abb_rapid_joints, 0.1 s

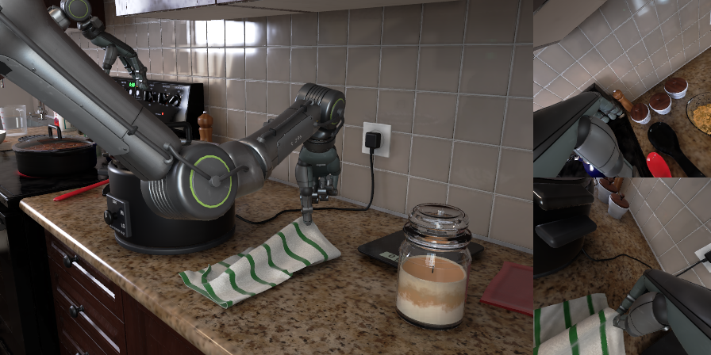R joints 39 11 72 26 -90 -32, 729 -223 70, -17 -16 -97, 72 65 -24, 0, tips 18 46 149, 20 63 150, 8 54 75, -12 51 67, -26 50 61. L joints 34 52 99 48 -91 16, 689 497 306, 0 0 -100, -100 0 0, 114, tips 18 13 147, 25 -124 148, 5 -124 149, -15 -125 145, -33 -123 122. Torso joints 928. Camera 37 -846 403, 65 71 -26, 74 -68 0
T_ROB_R: MoveAbsJ [38.9,11.4,72.4,26.2,-89.7,-31.7], vmax, fine, tool0;
T_ROB_R: g_MoveTo 0.0;
T_ROB_R: Set_thumb [17.7,46.4,149.0];
T_ROB_R: Set_index [19.8,62.9,150.0];
T_ROB_R: Set_middle [7.6,53.6,74.8];
T_ROB_R: Set_ring [-11.9,50.7,66.6];
T_ROB_R: Set_little [-26.0,49.5,60.6];
T_ROB_L: MoveAbsJ [33.6,51.8,98.6,48.0,-91.1,15.8], vmax, fine, tool0;
T_ROB_L: g_MoveTo 114.2;
T_ROB_L: Set_thumb [17.9,12.6,147.0];
T_ROB_L: Set_index [25.1,-124.1,148.4];
T_ROB_L: Set_middle [4.8,-124.5,149.1];
T_ROB_L: Set_ring [-14.9,-125.3,144.7];
T_ROB_L: Set_little [-33.4,-123.0,122.4];
Set_torso [927.8];

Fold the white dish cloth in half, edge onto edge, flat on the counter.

T_ROB_R: MoveAbsJ [39.2,10.7,71.7,25.4,-89.3,-32.3], vmax, fine, tool0;
T_ROB_R: Set_thumb [19.3,63.4,143.1];
T_ROB_R: Set_index [22.4,46.5,144.1];
T_ROB_R: Set_middle [7.6,53.0,75.1];
T_ROB_R: Set_ring [-12.0,50.4,66.5];
T_ROB_R: Set_little [-25.4,49.2,60.8];
T_ROB_L: MoveAbsJ [33.6,51.8,98.7,48.0,-91.1,15.9], vmax, fine, tool0;
